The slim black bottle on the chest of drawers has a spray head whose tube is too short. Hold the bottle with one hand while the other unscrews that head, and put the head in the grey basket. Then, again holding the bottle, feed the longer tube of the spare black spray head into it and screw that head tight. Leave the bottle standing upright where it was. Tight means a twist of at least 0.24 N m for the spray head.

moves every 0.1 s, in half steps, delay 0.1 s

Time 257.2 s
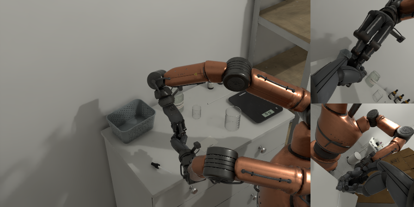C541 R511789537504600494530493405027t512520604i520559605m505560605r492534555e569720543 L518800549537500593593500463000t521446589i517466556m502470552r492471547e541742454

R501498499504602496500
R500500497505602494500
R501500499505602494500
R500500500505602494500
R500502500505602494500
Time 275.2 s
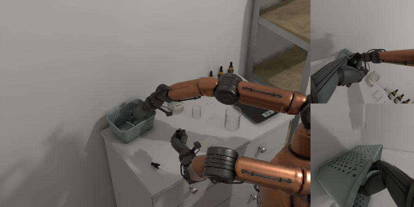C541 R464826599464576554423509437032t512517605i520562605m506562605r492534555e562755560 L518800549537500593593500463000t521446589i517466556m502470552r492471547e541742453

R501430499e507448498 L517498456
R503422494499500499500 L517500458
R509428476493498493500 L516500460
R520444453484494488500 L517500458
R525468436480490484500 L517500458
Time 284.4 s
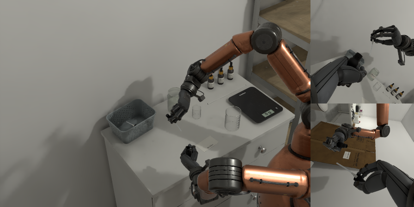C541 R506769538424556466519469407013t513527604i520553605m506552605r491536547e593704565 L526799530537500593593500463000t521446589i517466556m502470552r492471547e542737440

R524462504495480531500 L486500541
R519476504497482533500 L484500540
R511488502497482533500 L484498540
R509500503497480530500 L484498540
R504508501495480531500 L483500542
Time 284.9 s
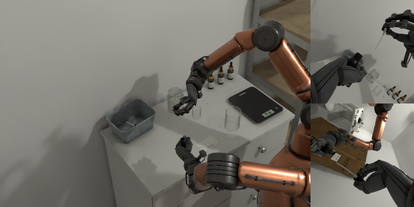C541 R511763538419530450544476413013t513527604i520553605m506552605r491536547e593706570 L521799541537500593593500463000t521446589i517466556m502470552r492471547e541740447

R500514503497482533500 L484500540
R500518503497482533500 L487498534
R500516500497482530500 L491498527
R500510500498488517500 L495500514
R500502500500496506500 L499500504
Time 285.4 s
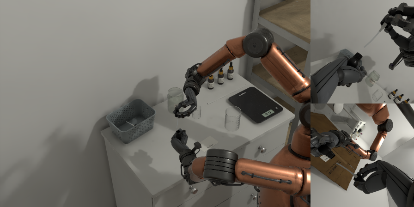C541 R511766539422507437562487422013t513527604i520553605m506552605r491536547e587715573 L518800549537500593593500463000t521446589i517466556m502470552r492471547e541743453

hold
hold
R506508497
R508516497500500497500
R507518498t500515495i498491497
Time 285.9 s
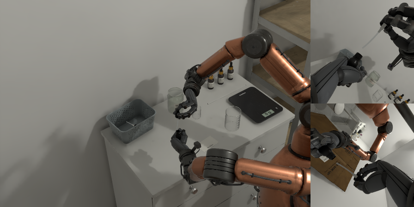C541 R511767538422507437562488422013t513527604i520553605m506552605r491536547e587715573 L518800549537500593593500463000t521446589i517466556m502470552r492471547e541743453

R504518498
R501520499
R499522499
R497522500
R496524499
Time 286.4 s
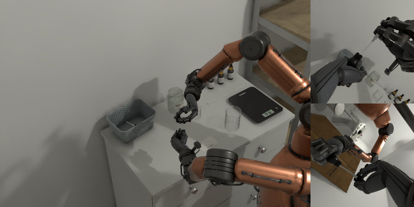C541 R512774538423508437562487422013t512527604i519553605m506552605r491536547e584719574 L518800549537500593593500463000t521446589i517466556m502470552r492471547e541743453

R497524497
R499524499
R499522499
R499522499
R499516499
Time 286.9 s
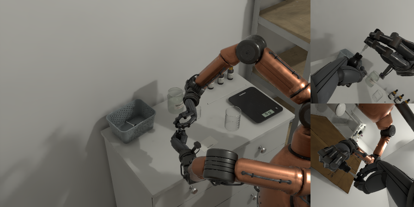C541 R511780538423508437562487422013t512527604i519553605m506552605r491536547e582723575 L518800549537500593593500463000t521446589i517466556m502470552r492471547e541743453

R501512499t502516494
hold
hold
R500500500
hold
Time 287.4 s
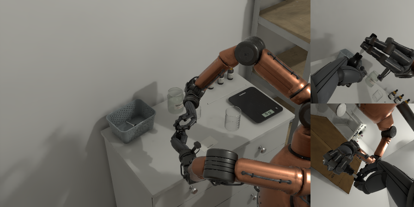C541 R511782537422508437562487422013t512527604i519553605m506552605r491536547e581724575 L518800549537500593593500463000t521446589i517466556m502470552r492471547e541743453

hold
R503500500
hold
R503504500
R500508500
R500512500
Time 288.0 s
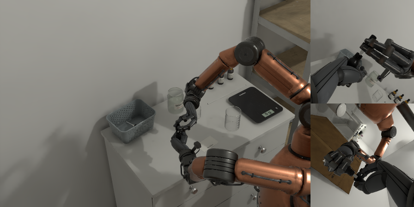C541 R511783537422508437562487422013t512527604i519553605m506552605r491536547e581725575 L518800549537500593593500463000t521446589i517466556m502470552r492471547e541743453

R501512499
R501510499
R501510499
R501510499
R501510499
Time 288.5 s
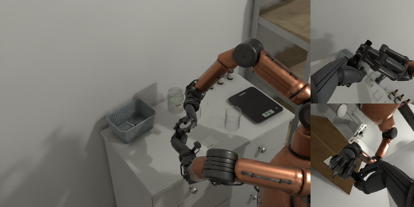C541 R511786537422508437562487422013t512527604i519553605m506552605r491536547e580727576 L518800549537500593593500463000t521446589i517466556m502470552r492471547e541743453

R501510499
R501510499
R500498500 L500498500
hold
hold
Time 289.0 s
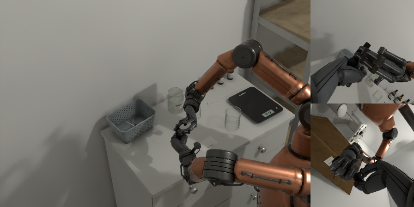C541 R511787537422508437561487422013t513527604i519553605m506551605r491536547e579728576 L518800549537499593593500463000t521446589i517466556m502470552r492471547e541743453

L501500499
hold
hold
R503500497503516500500
R504500496503530500500
R504498496501536499500
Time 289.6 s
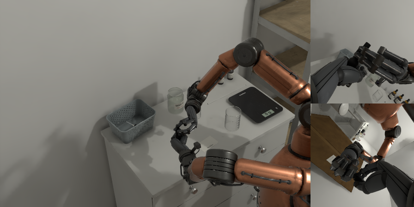C541 R511788537418509444555488417013t513527604i519553605m506551604r491536547e580726576 L518800549537500593593500463000t521446589i517466556m502470552r492471547e541743453

R503498497501536499500
R501500496501536499500
R501500496501536499500t500516495i500492497m499493497
R503500494503536497500
R503498494503536497500
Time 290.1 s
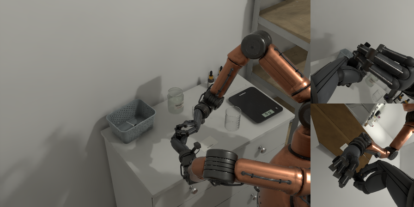C541 R511788537404511475523487404013t513526604i520553605m505551604r491536547e587718576 L518800549537500593593500463000t521446589i517466556m502470552r492471547e541743453

R501498496501536499500
R500500494501536499500
R500500494501536499500
R500500497501534499500
R501500499501522499500
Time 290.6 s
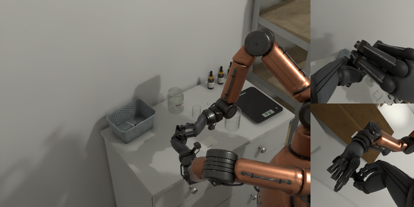C541 R511788537402513512486488402013t513526604i520553604m505551604r491536547e588713573 L518800549537500593593500463000t521446589i517466556m502470552r492471547e541743453

hold
hold
Rt500513496i499494498m500495498
Rt500504499i500498500m500498500
Rt500499500i500501500m500501500
Rt500497500i500503500m500503500
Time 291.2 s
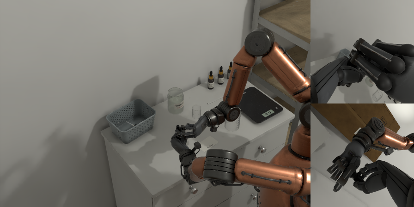C541 R511788537402513515483489402014t513526604i520554605m505551605r491536547e588713573 L518800549537500593593500463000t521446589i517466556m502470552r492471547e541743453

Rt500495500i500505500m500505500
Rt500492500i500509500m500510500r500499504
Rt500494500i500507500m500511500r501498505
Ri500502500m500506500r501498506
Rm500501500r500499505
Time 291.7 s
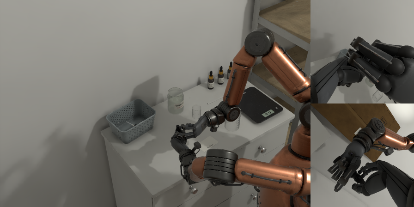C541 R511788537402513515483489402032t513518604i520562605m505562605r491534551e588713573 L518800549537500593593500463000t521446589i517466556m502470552r492471547e541743453

hold
Ri499500500r500500502
hold
hold
R500496500500494486500
R500494500501490470500
